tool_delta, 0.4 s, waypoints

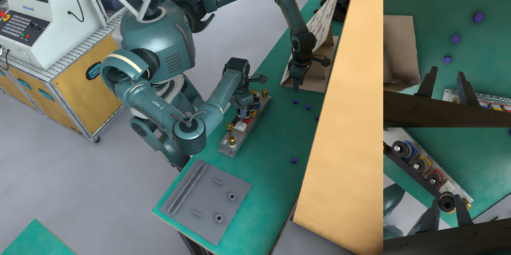R 45 816 725, 0 100 0, 41 -1 -91, 27. L 289 860 869, 1 100 0, -59 1 -81, 37. Base. Camera 961, -13 76 63, 99 17 0

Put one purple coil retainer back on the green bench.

R500501500500500500492 L500501541500500500500 B500500500
